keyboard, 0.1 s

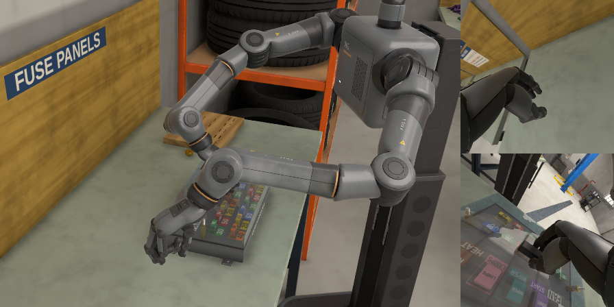R 20 772 1278, 1 100 1, 97 -1 -25, 18, tips 17 28 123, 25 63 125, 6 63 124, -14 43 56. L -86 705 889, 1 100 -1, 94 -1 34, 30, tips 17 -24 124, 26 -70 125, 6 -70 124, -13 -40 67. Base. Camera 872, 2 46 89, 100 -5 0

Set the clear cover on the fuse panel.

R> r7 e2 z10 thumb 0 -6 0 index 1 7 0 middle 0 7 0 ring 0 -1 4
